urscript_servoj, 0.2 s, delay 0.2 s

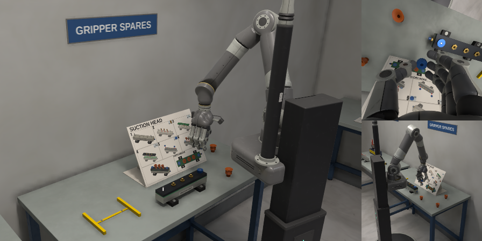R joints 21 24 45 133 -36 38 -84, 412 142 1031, -2 4 -100, -48 87 5, 25, tips 0 -25 176, 30 21 178, 0 23 179, -30 21 178. Torso joints 887. Base. Camera -958 1033 1799, 81 -46 -37, -48 -88 3
servoj([0.3714, 0.4148, 0.7928, 2.3250, -0.6359, 0.6620, -1.4672])
rq_move(213)
set_thumb([0.000, -0.025, 0.176])
set_index([0.030, 0.021, 0.178])
set_middle([0.000, 0.023, 0.179])
set_ring([-0.030, 0.021, 0.178])
set_torso([0.887])
set_base([0.000, 0.000, 0.0000])

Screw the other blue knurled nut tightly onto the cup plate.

servoj([0.1907, 0.4901, 0.8943, 2.3094, -0.7708, 0.7205, -1.6630])
rq_move(238)
set_thumb([0.000, -0.022, 0.175])
set_middle([0.000, 0.019, 0.178])
